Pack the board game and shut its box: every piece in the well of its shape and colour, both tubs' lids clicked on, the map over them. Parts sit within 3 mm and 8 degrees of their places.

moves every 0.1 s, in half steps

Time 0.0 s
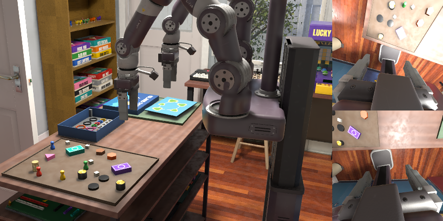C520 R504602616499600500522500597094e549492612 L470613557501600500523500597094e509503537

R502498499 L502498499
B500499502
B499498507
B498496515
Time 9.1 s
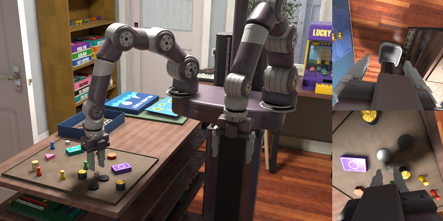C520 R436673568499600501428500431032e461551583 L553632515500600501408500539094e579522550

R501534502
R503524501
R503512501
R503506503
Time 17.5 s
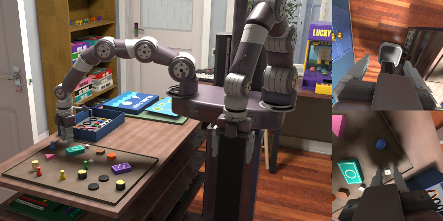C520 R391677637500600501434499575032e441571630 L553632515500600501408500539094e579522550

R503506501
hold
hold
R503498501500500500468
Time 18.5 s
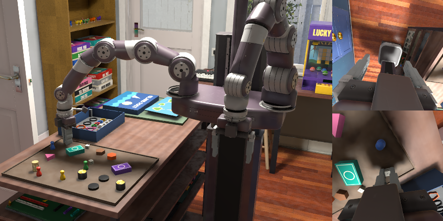C520 R391678637500600501434499575015e441572630 L553632515500600501408500539094e579522550

R503444501
R509414512500506500500
R517404527500512500500
R527420552500524500500
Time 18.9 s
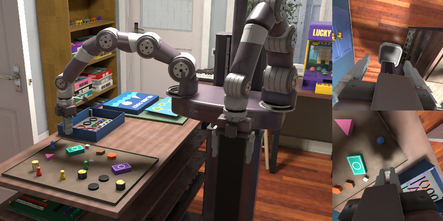C520 R393663639499600501436499577015e445560631 L553632515500600501408500539094e579522550

R538448573499534498500
R544474584499540498500
R545490585500540500500
R545498585500540500500
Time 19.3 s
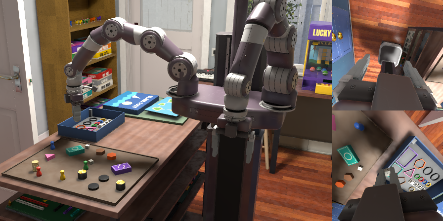C520 R401656655499600500458499591015e450552640 L553632515500600501408500539094e579522550

R544498584500540500500
R544498584500540500500
R544500584502540499500
R544500584502540499500
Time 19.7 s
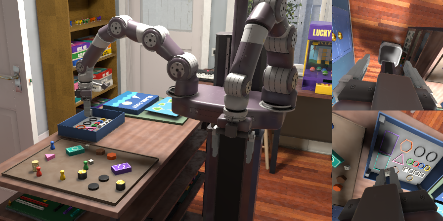C520 R409657673499600500486500599015e455551651 L553632515500600501408500539094e579522550

R544500584502538499500
R544502584500538500500
R544504584500540500500
R544510584502540499500
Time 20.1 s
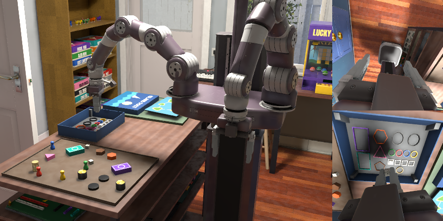C520 R418657690499600500514500599015e460553661 L553632515500600501408500539094e579522550

R543518580502538499500
R533530560503530501500
R522536539503520501500
R511526517
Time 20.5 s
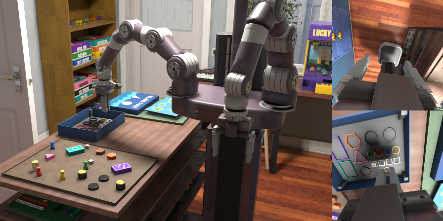C520 R425663703499600501536500593015e463558669 L553632515500600501408500539094e579522550

hold
R502498499
hold
R502500499
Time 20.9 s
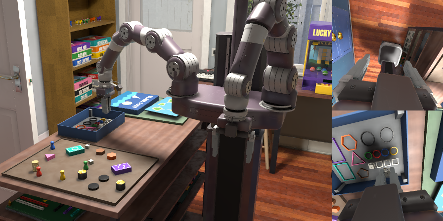C520 R425665704499600501536499593015e463559670 L553632515500600501408500539094e579522550

R502516499
R502534499
R502544499
R502542499500500500500
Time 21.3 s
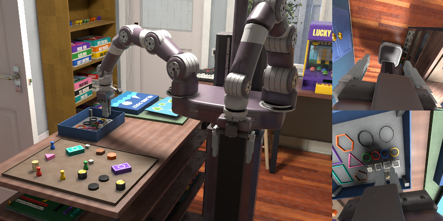C520 R425671704500600501536499593015e462564671 L553632515500600501408500539094e579522550

R503536497
R501526497
R502516499
R502510499
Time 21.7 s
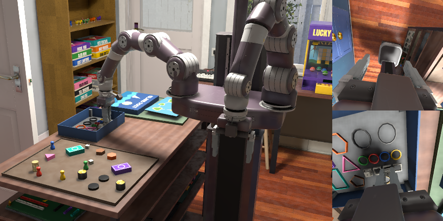C520 R425677704500600501536499593015e461569671 L553632515500600501408500539094e579522550

R502506499
R502506499500500500510
R502504499500500500509
hold
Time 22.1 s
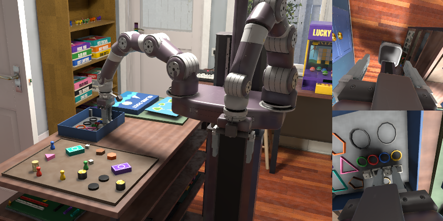C520 R425679704500600501536499593024e461571672 L553632515500600501408500539094e579522550

hold
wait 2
R502472499
R501446497e503452497 Le501500502
R499418487
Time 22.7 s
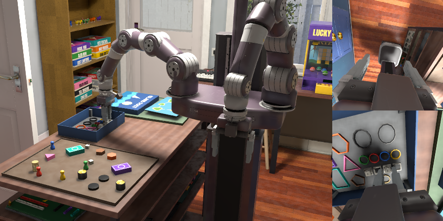C520 R425674704500600501536499593024e461566671 L553632515500600500408500539094e579522550

R499410470500498500497
R493424438500496500500
R490452405497494499500
R488478389497492499500
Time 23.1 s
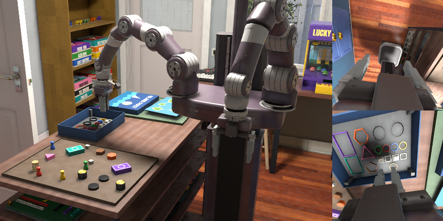C520 R424659692499600501534499594021e462551663 L553632515500600500408500539094e579522550

R486490385499492498500
R486498385500492500500
R488500384498492501500
R488500384498492501500
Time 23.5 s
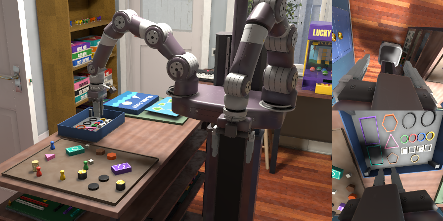C520 R421658669499600501529499596021e458545650 L553632515500600500408500539094e579522550

R488500384497492499500
R486502385498492501500
R486506385498492501500
R487516387500492500500
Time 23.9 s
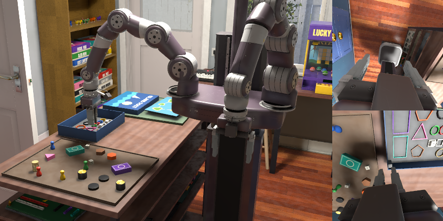C520 R418659645499600501524499597021e455543636 L553632515500600500408500539094e579522550

R488526395500492500500
R492538421
R496542452
R500528478498498501500
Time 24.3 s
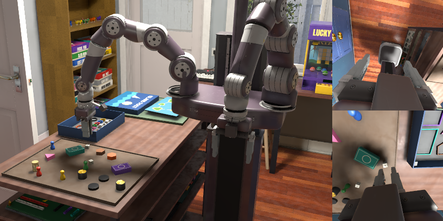C520 R415666628500600502520499598021e450549625 L553632515500600501408500539094e579522550

R501510493
hold
R502498499498500501500
hold
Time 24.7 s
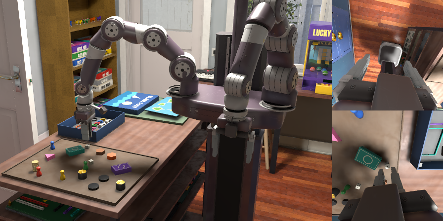C520 R415668627499600501520499598021e450550625 L553632515500600501408500539094e579522550

R503498501
R503500501
R503510501
R503524501
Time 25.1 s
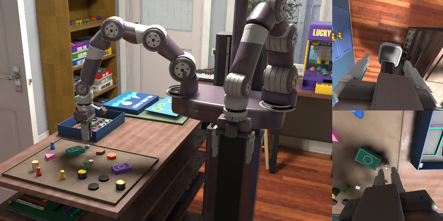C520 R415669627499600500520500598021e449551625 L553632515500600501408500539094e579522550

R503532501
R503534501
R503528501
R502520499
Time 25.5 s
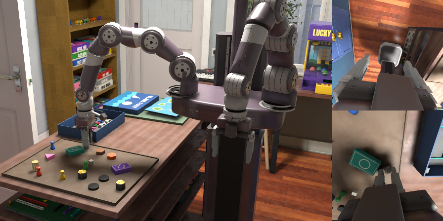C520 R415676627499600500520500598021e447556625 L553632515500600501408500539094e579522550

R503510501
R503504501
hold
hold
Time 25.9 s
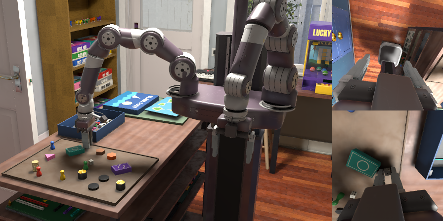C520 R415678627499600500520500598021e446558625 L553632515500600501408500539094e579522550

R500498500500500500479
hold
hold
hold
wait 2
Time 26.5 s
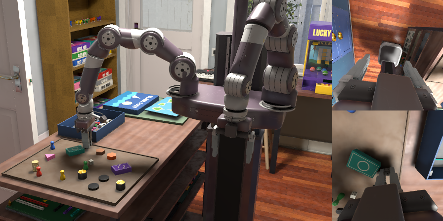C520 R415678627500600501520500598015e446558625 L553632515500600501408500539094e579522550

R503474501
R503444503
R505414513500494500500
R507404527500488500500
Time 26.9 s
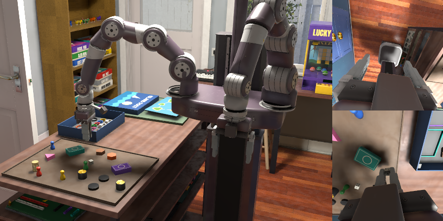C520 R415665629499600501517500599015e450550625 L553632515500600501408500539094e579522550

R510420552499476498500
R514448572499466498500
R516474582499462498500
R514490585500460500500
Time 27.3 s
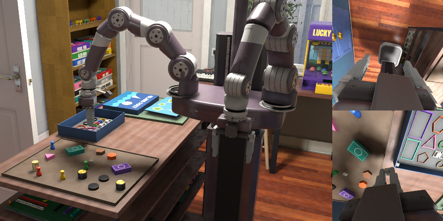C520 R418656643499600500493500600015e456541633 L553632515500600501408500539094e579522550

R514498585502460499500
R514500583502460499500
R516500582502460499500
R516500584500460500500
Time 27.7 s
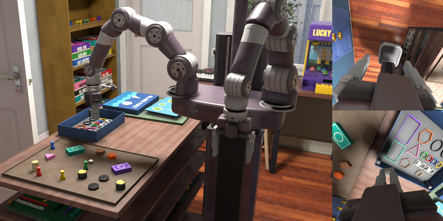C520 R420656660500600500465500594015e458542644 L553632515500600501408500539094e579522550

R514500585501460502500
R514500583501460502500
R514500583502460499500
R514498583502460499500
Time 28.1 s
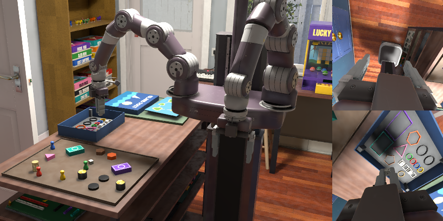C520 R423657678500600500440500580015e460545654 L553632515500600501408500539094e579522550

R514500583503460501500
R514500583503462501500
R516502582500462500500
R516504582500460500500
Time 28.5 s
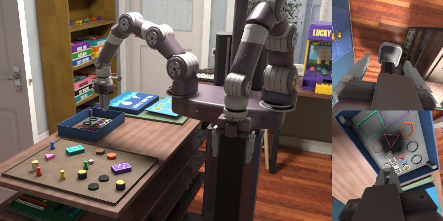C520 R426657695500600500420500560015e463549663 L553632515500600501408500539094e579522550

R514510583503460501500
R512520579503462501500
R511532560503470501500
R507538538501480502500
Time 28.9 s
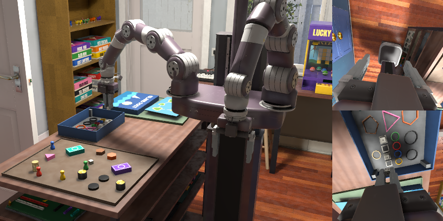C520 R428662710500600501408499539015e465558672 L553632515500600501408500539094e579522550

R503526518
hold
R502500499502500499500
R503498497
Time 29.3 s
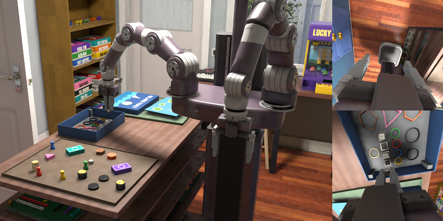C520 R428665711500600501407499536015e465561674 L553632515500600501408500539094e579522550

hold
R502500499
R500516500
R500532500
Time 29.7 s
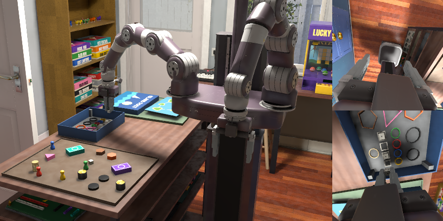C520 R428667711500600501407500537015e464562674 L553632515500600501408500539094e579522550

R502544499
R502544499
R502538499
R502526499
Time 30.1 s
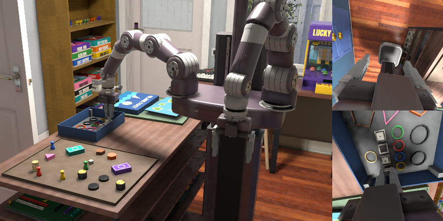C520 R428676711500600501407500537015e463570675 L553632515500600500408500539094e579522550

R502516499
R502510499
R502508499
R502506499501500502510
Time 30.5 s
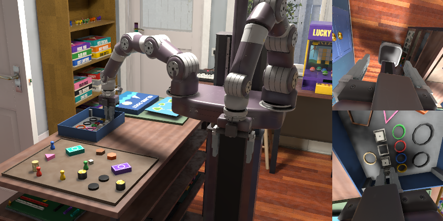C520 R428679711500600501407499536020e463572676 L553632515500600501408500539094e579522550

R502502499501500502509
R502500499500500500500
hold
hold
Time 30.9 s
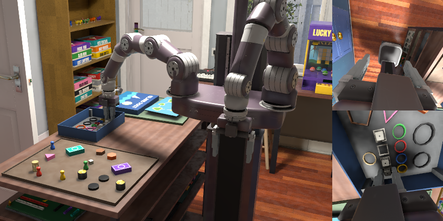C520 R428679711500600501407499536024e463573676 L553632515500600500408500539094e579522550

hold
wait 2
R501474497
R501448497
R500420489
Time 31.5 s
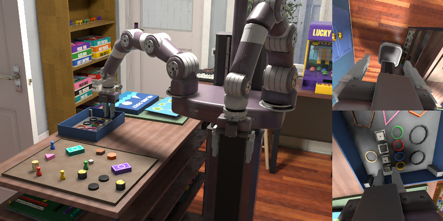C520 R428673711499600501407499537024e463568675 L553632515500600500408500539094e579522550

R503408475500502500508
R501422444500506500500
R501450411499510498500
R500474392499510498500
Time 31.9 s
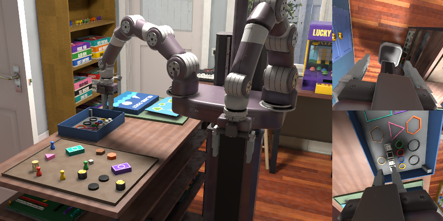C520 R428659698499600502409499541024e465553667 L553632515500600500408500539094e579522550

R499488389497510499500
R500496386497510499500
R500498386498512501500
R500498388498512501500
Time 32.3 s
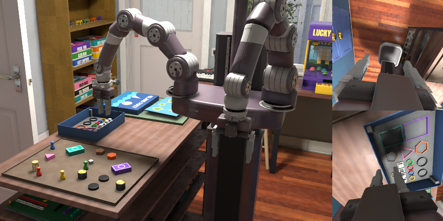C520 R427658675499600501412498548032e462545655 L553632515500600500408500539094e579522550

R502500387497512499500
R502500385499510498500
R500500388500510500500
R500500388498510501500
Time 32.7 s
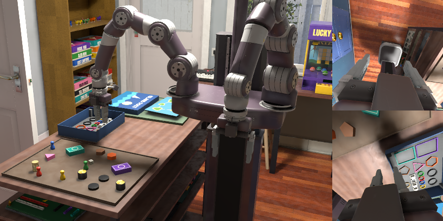C520 R427658652499600502416498555032e460541642 L553632515500600500408500539094e579522550

R500500388498512501500
R500500388498512501500e483492431 Le501500502
R500500388497512499500
R500500388497510499500
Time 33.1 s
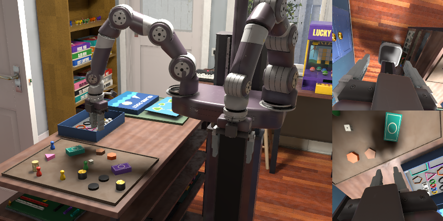C520 R426658629500600501421499561032e458539627 L553632515500600501408500539094e579522550

R500502388498510501500
R500504388498512501500
R500506388498512501500
R499516390498510501500
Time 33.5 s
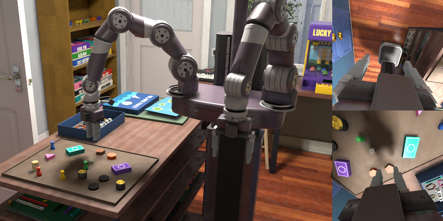C520 R426660606499600501426498568032e457540612 L553632515500600501408500539094e579522550

R500528399498510501500
R503538426
R504540455497504499500
R503526480
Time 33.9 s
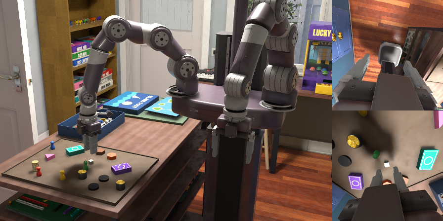C520 R426667592500600501429499571032e455546601 L553632515500600501408500539094e579522550

hold
R502500499
hold
R503500501
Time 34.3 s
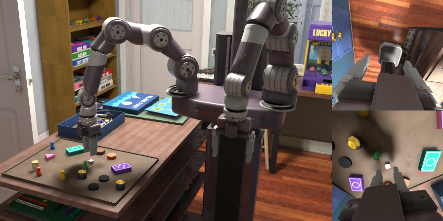C520 R426668592500600500429500571032e455548600 L553632515500600501408500539094e579522550

R503512501501502502500
R503524501
R503532501500502500500
R503532501
